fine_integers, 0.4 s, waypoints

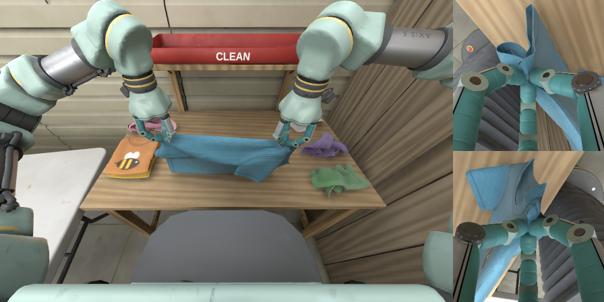R 408 -168 237, 0 0 -100, -100 6 0, 1, tips 0 -9 143, 7 4 142, -7 4 142. L 426 181 237, 0 1 -100, 100 -6 0, 2, tips 0 9 143, 8 -5 142, -7 -4 142. Base. Head 0 48. Camera 104 0 539, 67 0 -75, 0 -100 0
40807,-16817,23659,-21492,22876,10,57,0,-939,14259,680,364,14220,-672,385,14214,42593,18086,23700,-22853,-21496,-53,189,0,926,14262,810,-452,14224,-708,-434,14210,0,0,0,2,8382

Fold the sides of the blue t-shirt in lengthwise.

37592,-16919,28256,-21819,22571,27,2884,0,1450,12566,-2303,-1328,11427,2312,-1301,11412,38435,17994,28309,-22599,-21766,-40,2778,0,-1446,12635,-2187,1260,11500,2284,1263,11407,3,1,3,5,8383
